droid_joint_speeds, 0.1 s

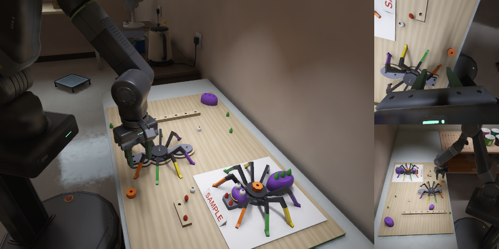R joints -1 40 101 1 38 -139, 485 -56 907, 0 1 -100, -65 -76 -1, 49. Torso joints 503. Base. Camera 708 -548 1399, -14 81 -57, 98 19 2

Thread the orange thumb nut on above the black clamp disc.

[0.39, 0.30, -0.01, 0.05, -0.27, -0.86, 0.63, 0.000, 0.000, 0.000, 0.00]
